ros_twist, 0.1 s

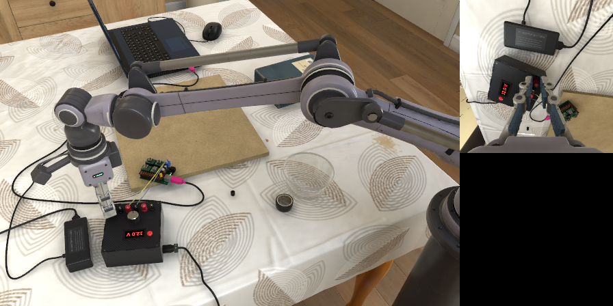R 657 155 80, 0 1 -100, 75 -66 -1, 15. Camera 242 555 715, 26 -68 -69, -93 -36 -1

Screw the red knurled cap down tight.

twist: {linear: {x: -0.006, y: 0.003, z: 0.000}, angular: {x: 0.00, y: 0.01, z: 1.54}}
gripper: {position: 0.007}
